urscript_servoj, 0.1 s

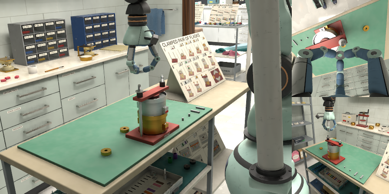R joints -10 0 114 -1 59 -31, 374 67 246, 0 1 -100, 76 65 1, 19, tips 0 -19 132, 15 9 133, -15 8 132. Torso joints 290. Base. Camera -246 839 499, 58 -75 -32, -80 -60 -4
servoj([-0.1723, 0.0059, 1.9894, -0.0100, 1.0224, -0.5331])
rq_move(220)
set_thumb([0.000, -0.019, 0.132])
set_index([0.015, 0.009, 0.133])
set_middle([-0.015, 0.008, 0.132])
set_torso([0.290])
set_base([0.000, 0.000, 0.0000])

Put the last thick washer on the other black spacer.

servoj([-0.0217, -0.0016, 2.0197, 0.0002, 1.0004, -0.6834])
rq_move(246)
set_thumb([0.000, -0.016, 0.131])
set_index([0.010, 0.006, 0.130])
set_middle([-0.010, 0.006, 0.130])
